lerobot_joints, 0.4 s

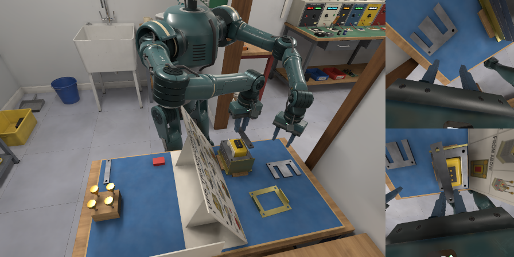R joints 95 36 -102 113 -90 80 109, 401 -113 173, 0 0 -100, -54 -84 0, 20. L joints 85 7 -103 62 -87 76 -35, 541 17 104, 0 0 -100, -100 0 0, 50. Torso joints 491. Base. Camera 641 -699 693, -48 58 -66, 75 66 4
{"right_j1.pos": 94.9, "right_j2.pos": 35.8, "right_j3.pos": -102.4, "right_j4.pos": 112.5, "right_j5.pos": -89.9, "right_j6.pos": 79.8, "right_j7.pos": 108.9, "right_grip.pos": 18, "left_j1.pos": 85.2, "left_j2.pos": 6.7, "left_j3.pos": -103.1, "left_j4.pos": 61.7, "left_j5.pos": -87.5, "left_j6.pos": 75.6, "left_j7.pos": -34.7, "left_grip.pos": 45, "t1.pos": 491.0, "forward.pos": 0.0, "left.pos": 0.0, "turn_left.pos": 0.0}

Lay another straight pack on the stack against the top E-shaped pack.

{"right_j1.pos": 88.3, "right_j2.pos": 25.2, "right_j3.pos": -104.6, "right_j4.pos": 107.0, "right_j5.pos": -96.2, "right_j6.pos": 75.8, "right_j7.pos": 119.6, "right_grip.pos": 8, "left_j1.pos": 85.2, "left_j2.pos": 6.7, "left_j3.pos": -103.1, "left_j4.pos": 61.7, "left_j5.pos": -87.5, "left_j6.pos": 75.5, "left_j7.pos": -34.7, "left_grip.pos": 45, "t1.pos": 491.1, "forward.pos": 0.0, "left.pos": 0.0, "turn_left.pos": 0.0}
